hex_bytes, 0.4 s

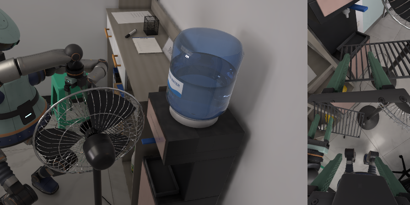R -246 766 957, 0 100 0, -51 0 -86, 80. L -95 937 1042, 68 54 -49, -59 1 -81, 43. Camera 1768, 6 61 79, 100 -9 0

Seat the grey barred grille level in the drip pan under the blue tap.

8017FF9D2800800800000676802901800800800938
